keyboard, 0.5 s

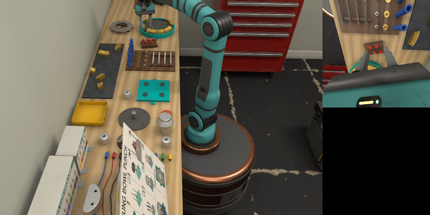R -85 896 1727, 3 100 -8, -97 1 -24, 42. Camera 1061, 1 67 74, 100 -1 0

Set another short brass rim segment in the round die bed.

> a70 r1 s121 i4 j1
